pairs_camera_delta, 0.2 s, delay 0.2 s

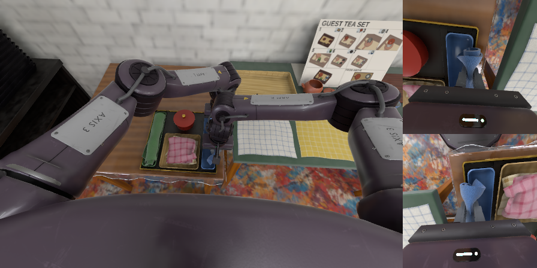R 61 72 686, 0 44 90, -100 -4 2, 16. L 69 -45 754, -1 54 84, 100 5 -2, 14. Base. Head 3 60. Camera 1380, 0 -50 -87

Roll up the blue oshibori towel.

R: position x=-9 y=+3 z=+4 rotation rx=-0.1 ry=+0.1 rz=+0.1 grip=-2 | L: position x=-10 y=+2 z=+4 rotation rx=+0.1 ry=+0.1 rz=+0.1 grip=-2
